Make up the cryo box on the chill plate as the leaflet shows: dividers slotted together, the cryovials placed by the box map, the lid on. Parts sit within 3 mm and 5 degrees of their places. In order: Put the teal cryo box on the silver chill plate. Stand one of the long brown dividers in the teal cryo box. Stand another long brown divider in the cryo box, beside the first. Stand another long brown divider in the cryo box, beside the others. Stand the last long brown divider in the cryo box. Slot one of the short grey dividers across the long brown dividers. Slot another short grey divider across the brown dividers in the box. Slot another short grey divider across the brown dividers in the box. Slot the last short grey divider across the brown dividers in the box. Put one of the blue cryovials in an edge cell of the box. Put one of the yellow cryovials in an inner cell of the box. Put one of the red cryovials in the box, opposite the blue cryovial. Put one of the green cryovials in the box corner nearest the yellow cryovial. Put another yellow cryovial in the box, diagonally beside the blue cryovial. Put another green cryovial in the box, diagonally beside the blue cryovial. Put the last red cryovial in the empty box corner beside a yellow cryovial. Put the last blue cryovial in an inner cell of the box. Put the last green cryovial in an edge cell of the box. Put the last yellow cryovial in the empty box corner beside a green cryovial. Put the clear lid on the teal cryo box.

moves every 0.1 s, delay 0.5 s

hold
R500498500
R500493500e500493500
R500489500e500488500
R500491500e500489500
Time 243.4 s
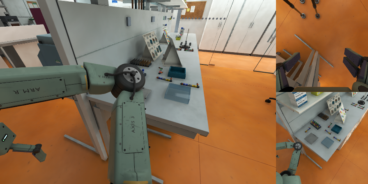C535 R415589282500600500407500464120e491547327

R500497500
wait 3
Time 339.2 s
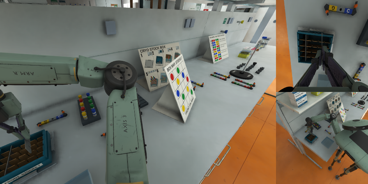C535 R397587303501600500578500563001e480545325

hold
R500500500
R501502499
R501504498
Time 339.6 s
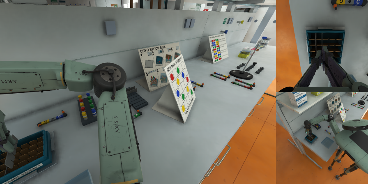C535 R393589298500600500581500558001e478545324

R501505498
R501506499
R500506500
R500506500
R500506500
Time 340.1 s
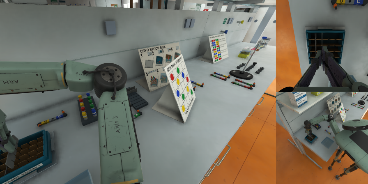C535 R393590298500600500581500558001e478546325

R500506500
R500506500
R500506500
R500506500
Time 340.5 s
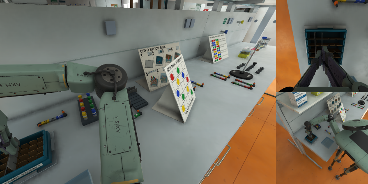C535 R393592298500600500581500558001e478546325

R500505500
R500505500
R500506500
R500506500
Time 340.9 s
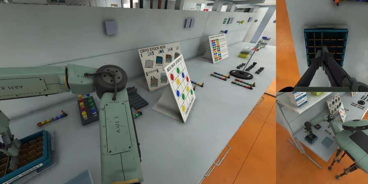C535 R393595298500600500581500558001e478548326

R500505500
R500503500
hold
hold
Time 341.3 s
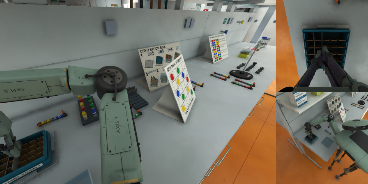C535 R393597298500600500581500558001e479549326

hold
R500499500500500500510
R500498500500500500507
hold
